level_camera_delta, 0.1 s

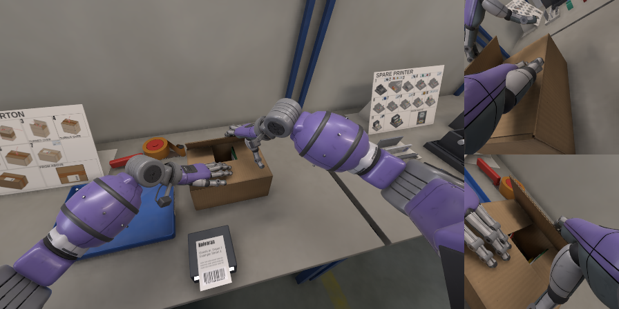R 39 434 432, -1 100 2, -61 -2 79, 96, tips 15 -37 106, 21 135 102, 4 132 107, -13 131 104. L -89 511 336, 11 99 8, -82 14 -56, 31, tips 55 -104 75, 27 -144 96, 4 -155 98, -17 -145 97. Base. Head -14 45. Camera 605, 0 71 70, 100 0 0

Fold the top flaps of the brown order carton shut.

R510528482493499497500t500500501i501490508m500498501r500500500 L498506498497500503496i500502502m498506507r500503504 B500500500
